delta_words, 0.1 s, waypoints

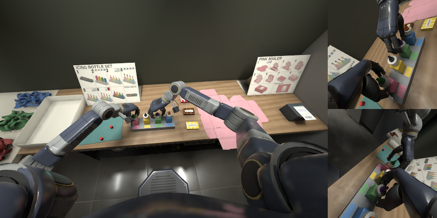R -39 593 366, 1 100 0, -99 1 -15, 41, tips 15 18 125, 24 75 125, 6 74 125, -10 40 64, -22 39 59. L -188 593 353, 0 100 -1, -50 -1 -87, 41, tips 15 -19 124, 24 -75 126, 6 -75 126, -10 -40 65, -22 -39 59. Base. Camera 709, 0 82 57, 100 0 0

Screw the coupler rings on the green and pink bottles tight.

R left 1 ccw 36 open 1t500499500i500500500m500500500r500500502l500500501 L away 1 ccw 36 open 1t500500500i500500500m500500500r500500501l500500501 B500499501
